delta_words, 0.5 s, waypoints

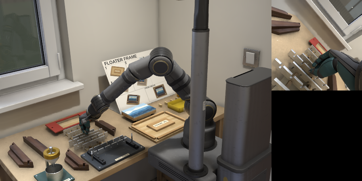R -253 698 1293, -7 99 8, -64 -10 76, 6, tips 13 30 104, 18 49 105, 3 49 106. Base. Camera 749, -1 36 93, 100 4 0

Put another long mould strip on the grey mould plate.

R right 1 down 15 near 1 tipaway 0 open 1t500500500i500500500m500499500 B500500500
